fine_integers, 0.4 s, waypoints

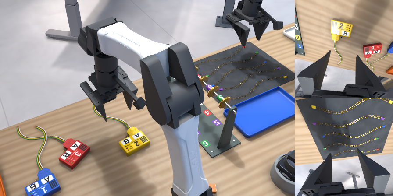R 399 -291 118, 6 4 -100, 6 100 4, 75. L 397 292 121, 10 -2 -99, 7 100 -2, 75. Camera -134 586 757, 57 -43 -70, -61 -79 -1
39854,-29117,11793,901,30852,572,7500,39653,29173,12091,1013,30391,-322,7500

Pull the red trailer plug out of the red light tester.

39854,-29117,11793,901,30852,572,7500,39651,29240,12092,781,30399,-328,6800
